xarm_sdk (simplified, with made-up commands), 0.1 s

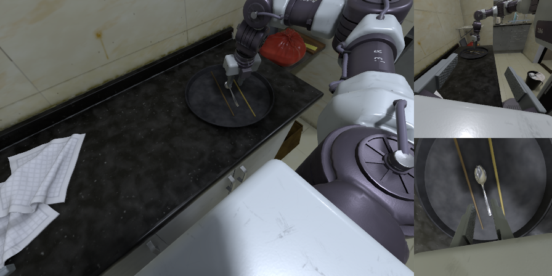R 508 -512 821, 23 -7 -97, -39 -92 -3, 32. L 357 177 1009, 7 -100 -7, -95 -4 -32, 104. Camera 109 -47 1346, 43 -36 -82, -64 -77 0
right.set_servo_cartesian([507.9, -512.5, 820.8, -178.3, -13.9, -23.1])
right.set_gripper_position(258)
left.set_servo_cartesian([357.5, 177.3, 1008.8, -102.6, -71.1, -164.3])
left.set_gripper_position(850)

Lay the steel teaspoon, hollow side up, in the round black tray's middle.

right.set_servo_cartesian([489.4, -499.0, 859.0, -177.9, -12.4, -23.2])
right.set_gripper_position(536)
left.set_servo_cartesian([357.3, 177.4, 1008.9, -102.5, -71.0, -164.3])
